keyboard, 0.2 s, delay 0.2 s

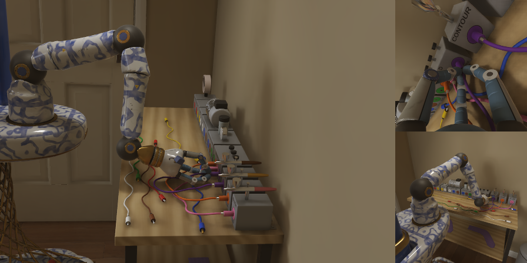R 67 622 1304, 94 32 12, -32 95 -2, 3, tips 0 -7 143, 10 7 145, -7 5 145. Base. Camera 660, 2 35 94, 100 -6 0

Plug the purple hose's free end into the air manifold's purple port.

> d3 r1 x2 thumb 0 2 0 index -3 -1 -2 middle 2 -1 -2
